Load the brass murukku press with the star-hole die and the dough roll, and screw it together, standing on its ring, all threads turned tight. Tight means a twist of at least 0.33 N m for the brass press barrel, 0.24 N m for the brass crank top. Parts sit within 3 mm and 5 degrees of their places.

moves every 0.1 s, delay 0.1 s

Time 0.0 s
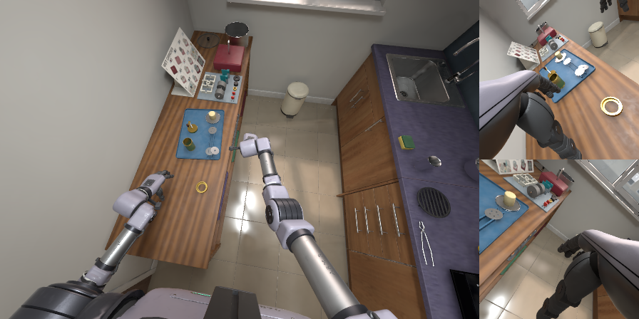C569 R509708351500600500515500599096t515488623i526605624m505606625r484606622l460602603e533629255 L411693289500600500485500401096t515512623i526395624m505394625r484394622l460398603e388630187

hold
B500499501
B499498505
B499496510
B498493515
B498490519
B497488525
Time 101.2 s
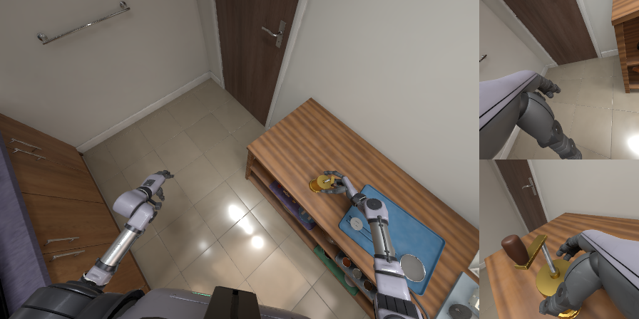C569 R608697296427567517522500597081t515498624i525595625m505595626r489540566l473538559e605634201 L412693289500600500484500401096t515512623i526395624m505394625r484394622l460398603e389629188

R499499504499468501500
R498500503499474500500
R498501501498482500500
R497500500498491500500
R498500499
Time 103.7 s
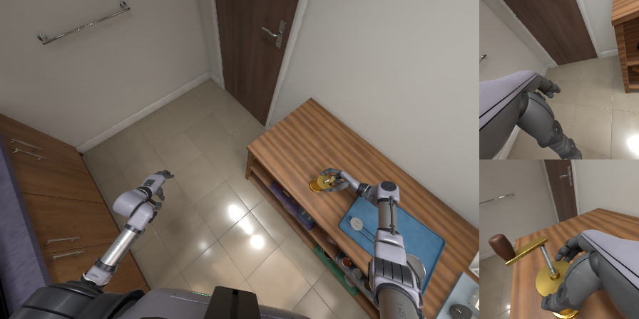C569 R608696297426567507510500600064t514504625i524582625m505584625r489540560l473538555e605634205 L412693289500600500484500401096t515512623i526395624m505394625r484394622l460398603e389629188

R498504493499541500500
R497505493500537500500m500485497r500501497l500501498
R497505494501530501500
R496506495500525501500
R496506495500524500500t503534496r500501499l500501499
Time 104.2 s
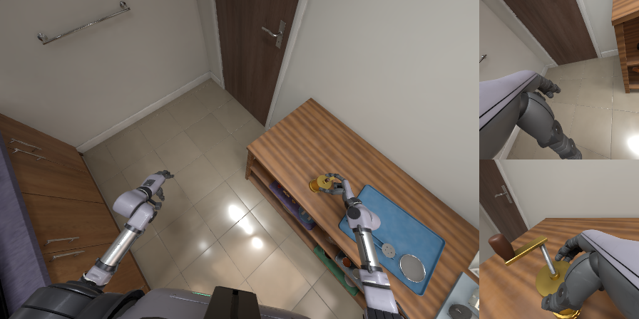C569 R608696296446566552569500573064t515504625i524582625m505584625r488542556l473539552e594640180 L412693289500600500484500401096t515512623i526395624m505394625r484394622l460398603e389629188

R496507495499524500500
R496507496499522500500
R496506496499522500500
R496506497499522501500
R495507497499523501500
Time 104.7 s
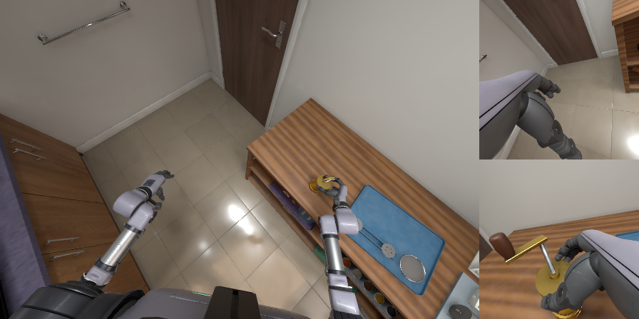C569 R608696295471566570592499539064t515504625i524582625m505584625r488542556l472540552e574647177 L412693289500600500484500401096t515512623i526395624m505394625r484394622l460398603e389629187

R495506498499524501500
R495507498499529501500
R493507498499540501500
R492507500499549501500
R492507502500552501500
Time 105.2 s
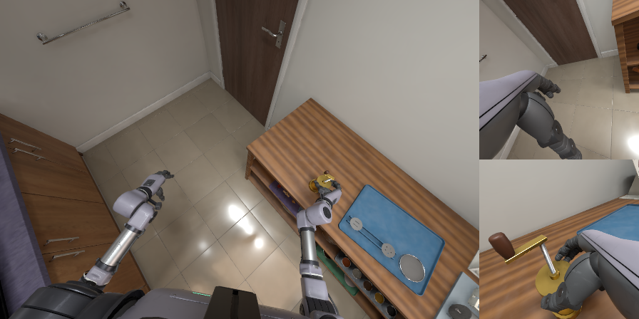C569 R607696295516566574598499479064t515504625i524582625m505584625r488542556l472540552e553652189 L412693289500600500484500401096t515512623i526395624m505394625r484394622l460398603e389629187

R492506503500551501500
R493506504499544501500
R495505503499533502500
R497505502499517502500
hold
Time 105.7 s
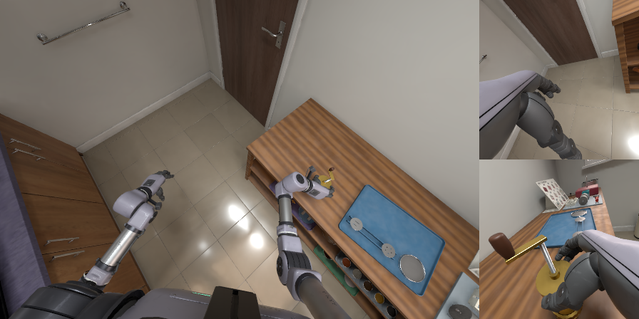C569 R606696295560565547562499422064t515505625i524583625m505585625r488542556l472540552e544650217 L412693289500600500484500401096t515512623i526395624m505394625r484394622l460398603e389629187

R499505500
hold
Rt501520499i499490499m500490498
R499503501t500503500i500498500m500498500
R500501501500499501500t500499500i500501500m500501500
R500499501
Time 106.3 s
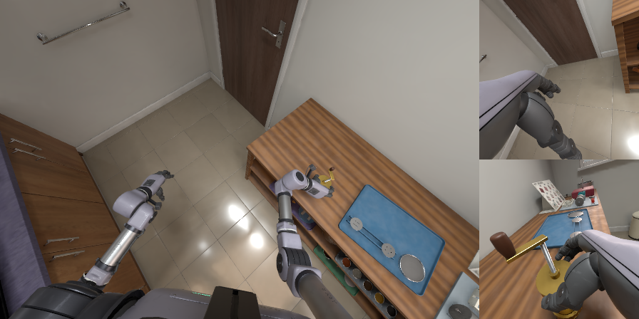C569 R606696295559566546562499422067t515503624i524585625m505586625r488542556l472540552e544650217 L412693289500600500484500401096t515512623i526395624m505394625r484394622l460398603e389629188

R500498501501498501500t500499500
R501499501501494501500t500499500i500501500m500501500
R502500499500484500500t500496500i500504500m500503500
R504501498500469500500t500494500i501511500m500508500r500499504l500499503
R506501496500457500500t500496500m500508500r500499505l500498505
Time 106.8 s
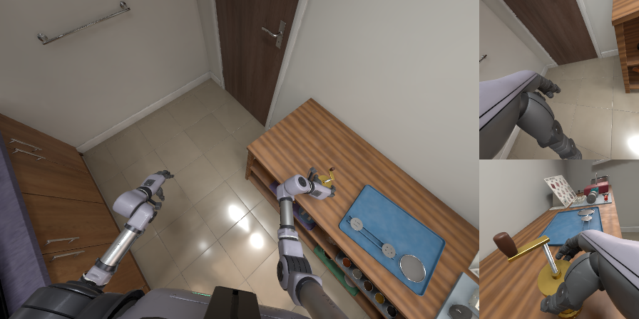C569 R607696296545566560580500440077t515499625i524590625m505591625r488542557l472539552e545652206 L412693289500600500484500401096t515512623i526395624m505394625r484394622l460398603e389629188

R507500496500450500500t500499500i500505500m500504500r500499505l500498505
R507499498500451500500t500502500r500499505l500499504
R506498500501455500500m500499500r500499505l500500503
R505499501501459500500t500501500
R504499501500466500500
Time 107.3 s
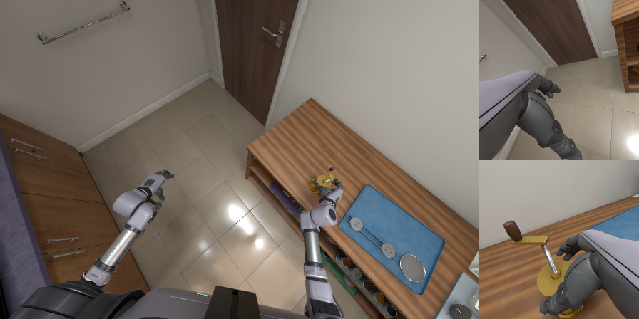C569 R607696296484566573598500521081t515499625i525595625m505595625r489540565l473538559e566650180 L412693289500600500484500401096t515512623i526395624m505394625r484394622l460398603e389629188

R504499501500472500500r500500501
R504499501500476500500
R504500501500477500500
R503500502500478500500
R502500503499477500500
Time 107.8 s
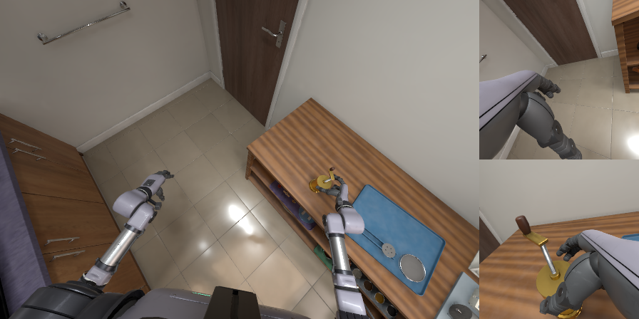C569 R608696296450566556575500567081t515499625i525595625m505595625r489540566l473538559e585644178 L412693289500600500484500401096t515512623i526395624m505394625r484394622l460398603e389629188

R502501502499477500500
R502501502499476501500
R502500503499474501500
R502499504499473500500
R502499505499467500500
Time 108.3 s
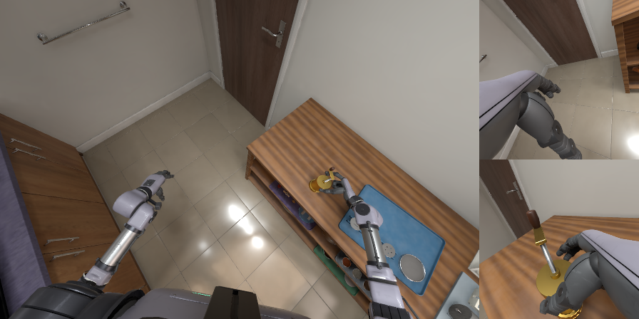C569 R608696297432566530541500591081t515499625i525595625m505595625r489540566l473538559e603635189 L412693289500600500484500401096t515512623i526395624m505394625r484394622l460398603e389629188

R502500505499461500500
R501499506500462501500
R499499505500469501500
R498500502499475500500
R497501500498484500500
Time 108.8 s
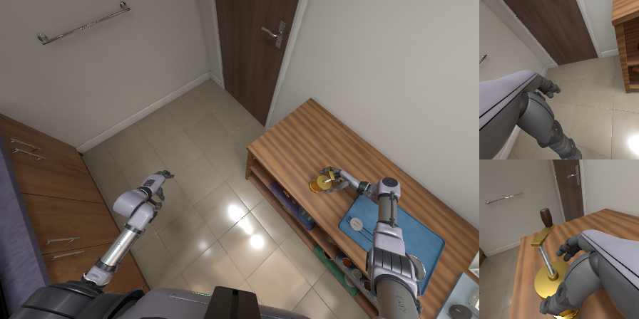C569 R608697297426566487482499598081t515499625i525595625m505595625r489540566l473538559e604629226 L412693289500600500484500401096t515512623i526395624m505394625r484394622l460398603e389629187

hold
R499501498
hold
Rt500501500i500498500m500499500
R499500501t500504500i499494500m500495500
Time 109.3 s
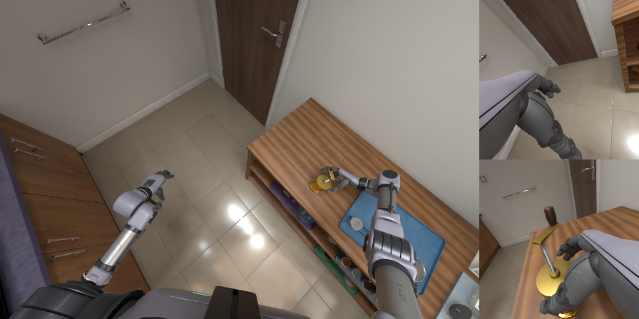C569 R608696297427566482476500597081t515499625i525595625m505595625r489540566l473538559e603627231 L412693289500600500484500401096t515512623i526395624m505394625r484394622l460398603e389629188

R498500500500500500500t500504500
Rt500504500i499494500m500495500
Rt500499500i499494500m500495500
Ri499494500m500495500
Ri499495500m500495500
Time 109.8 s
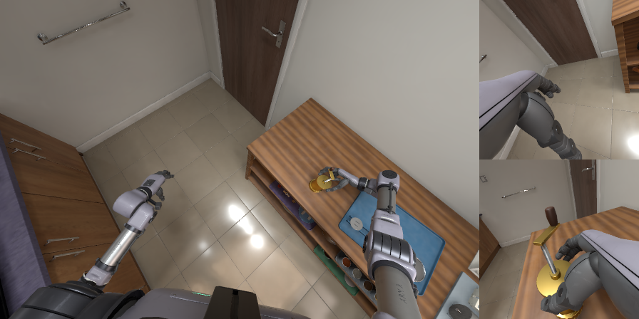C569 R607696297427566482476500597070t515501624i524585625m505587625r489540566l473538559e603627230 L412693289500600500484500401096t515512623i526395624m505394625r484394622l460398603e389629188

Ri500499500m500495500
Rt500504500i500498500m500498500
Rt501517501i499492500m500493499r500500498l500500499
R500501499t502529499i499486499m500487498r500500497l500500497
R501501499500504500500t502533497i499484498m500484496r500500497
R501501499500509500500i499483498m500483496r500500497l500500498
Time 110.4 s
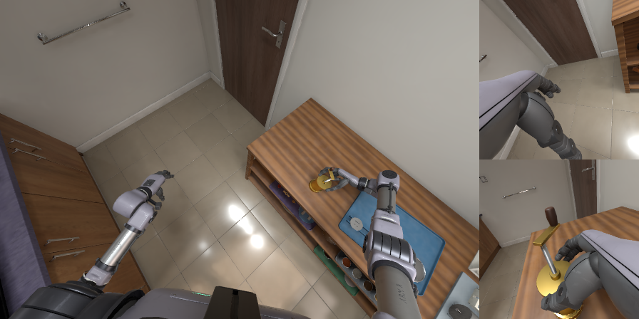C569 R607696297426566484479500598064t515504625i524582625m505584625r489540563l473538557e603628228 L412693289500600500484500401096t515512623i526395624m505394625r484394622l460398603e389629188

R502502497500518499500t502533496r500500497l500500498
R502502496499527499500r500500497l500500498
R500502494499533500500t501533496i499485498r500500497l500500498
R500503493500536500500
R499504493500537500500r500501497l500501498
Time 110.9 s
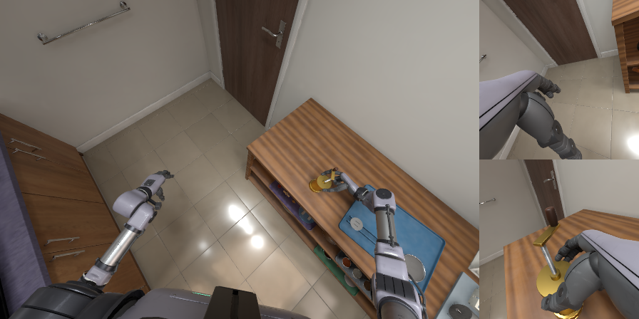C569 R608696297428566520527500596064t514503625i524581625m505584625r489540559l473538554e604634196 L412693289500600500484500401096t515512623i526395624m505394625r484394622l460398603e389629188

R498504493500535500500
R497505493500530500500
R497506494500525500500r500501499l500501499
R497506494499523500500
R496507494499523501500
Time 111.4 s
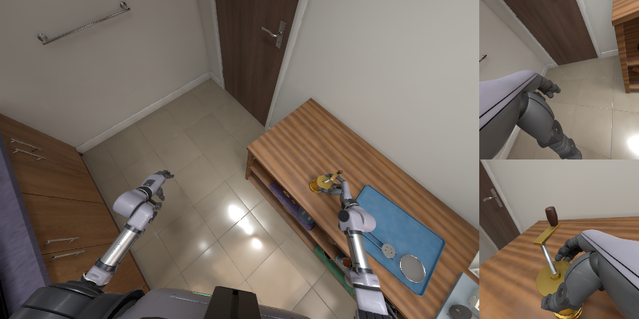C569 R608697296449566555572499569064t515504625i524582625m505584625r488542556l472539552e588642179 L412693289500600500484500401096t515512623i526395624m505394625r484394622l460398603e389629187

R496507494499522501500
R496506494499521500500
R496507495499523500500
R495507495499523501500
R495506496499524501500
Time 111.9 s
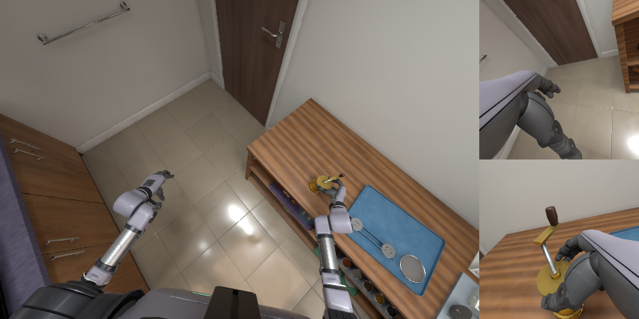C569 R608697296475566571594499534064t515504625i524582625m505585625r488542556l472540552e571648178 L412693289500600500484500401096t515512623i526395624m505394625r484394622l460398603e389629187

R494507496499530501500
R492507497499541501500
R491507498499549502500
R491506499500551502500
R491506501499550501500t500531496i499483498r500501500l500501499
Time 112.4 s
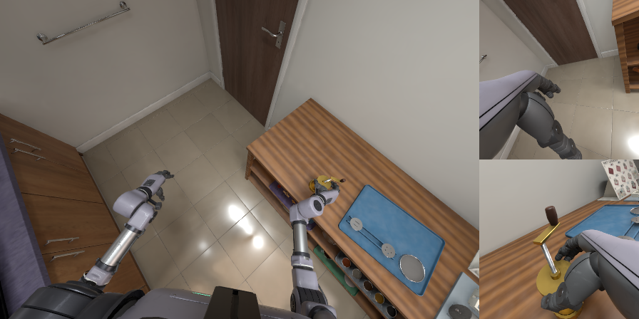C569 R607697295531565569591500459064t515504625i524583625m505584625r488542556l472540552e549653196 L412693289500600500484500401096t515512623i526395624m505394625r484394622l460398603e389629187

R491506502499544501500
R493505501499532501500
R494505500499516502500
R496505499500505502500
hold
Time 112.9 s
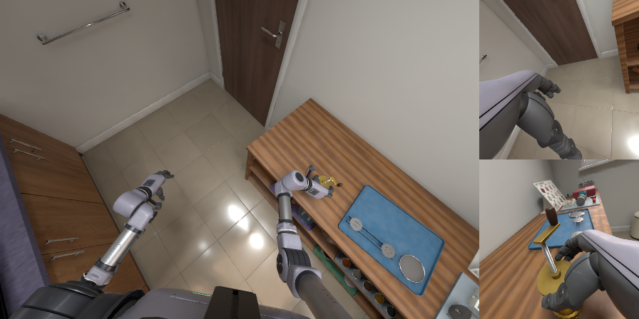C569 R606697295560565547562499421064t515505624i524583625m505585625r488543556l472540551e544650217 L413693289500600500484500401096t515512623i526395624m505394625r484394622l460398603e389629187

hold
R497504499t500518499i499490499m500489498
R497502500t500503500i500498500m500498500
R497500500t500499500i500501500m500501500
R498499500500499501500
R499499500500495501500t500499500i500500501
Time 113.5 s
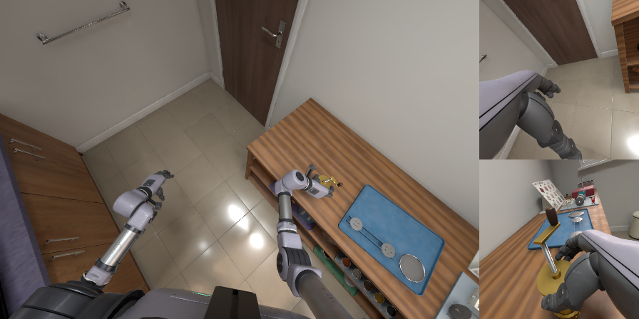C569 R606696296559566546562499421068t515503624i524585625m505587625r488543556l472540551e544650217 L412693289500600500484500401096t515512623i526395624m505394625r484394622l460398603e389629188

R500499499500488501500t500499500i500501500m500499500
R503500498500475501500t500496500i500503500m500503500
R506501498501462500500t500494500i501510500m500508500r500498504l500498503
R507501497501454500500t500496500i501510500m500508500r500497506l500499504
R506500497500451500500t500499500i500505500m500504500r500497507l500499504
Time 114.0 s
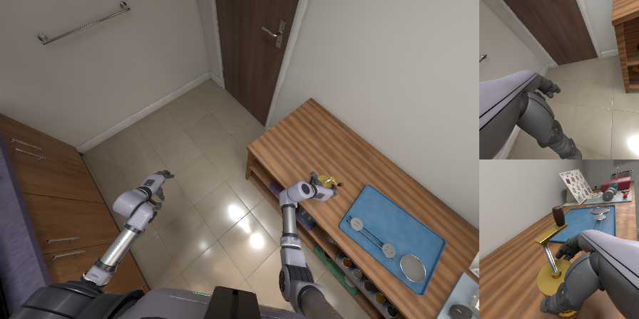C569 R607697296532567567590500456080t515498624i525593626m505594625r488542558l472539552e550653194 L412693289500600500484500401096t515512623i526395624m505394625r484394622l460398603e389629188

R506498499501453500500r500499505l500499505
R506498501501457500500i500499500m500499500r500500504
R505499501500463500500i500499500l500499503
R504499501500470500500
R504499501500476500500l500500501
